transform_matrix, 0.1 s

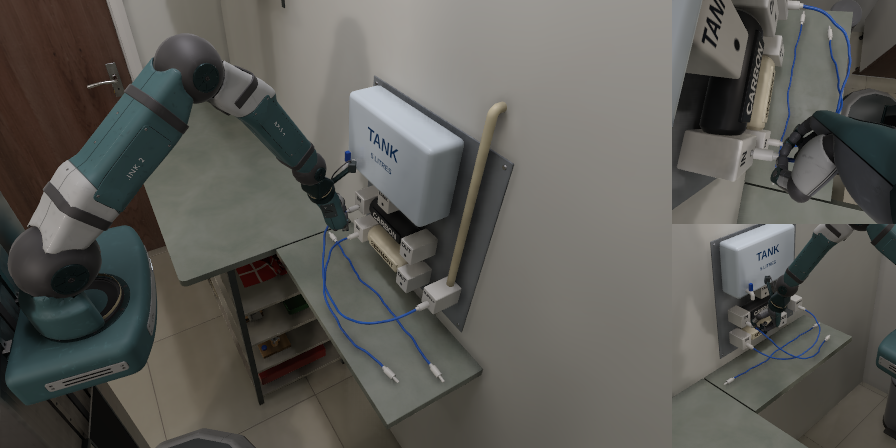R 609 271 1048, 49 67 -56, -7 -61 -79, 0, tips 18 39 106, 20 55 108, 7 44 67. Camera 287 -562 1775, 26 71 -65, 94 -34 0
matrix: 0.869 -0.065 0.491 0.609 -0.423 -0.614 0.666 0.271 0.258 -0.786 -0.561 1.048; gripper: 0.000; thumb: 0.018 0.039 0.106; index: 0.020 0.055 0.108; middle: 0.007 0.044 0.067

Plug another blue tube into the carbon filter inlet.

matrix: 0.868 -0.055 0.494 0.630 -0.421 -0.609 0.672 0.278 0.264 -0.791 -0.552 1.050; thumb: 0.018 0.044 0.104; index: 0.020 0.048 0.105; middle: 0.007 0.043 0.070
